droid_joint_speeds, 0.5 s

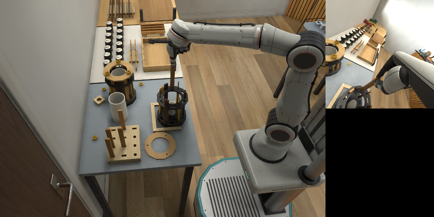R joints 31 2 100 -62 79 58, 458 -384 1168, -1 -4 -100, -16 -99 4, 0, tips 21 53 176, 23 78 178, 9 64 88, -14 61 79, -31 60 72. Torso joints 528. Base. Camera 618 544 1950, -8 -63 -77, -99 12 0

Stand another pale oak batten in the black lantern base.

[-0.02, 0.03, 0.15, -0.02, -0.16, 0.21, 1.00, 0.000, 0.000, 0.000, 0.000, 0.000, 0.000, 0.000, 0.000, 0.000, 0.000, 0.000, 0.000, 0.000, 0.000, 0.000, 0.000, 0.000, 0.000, 0.000]
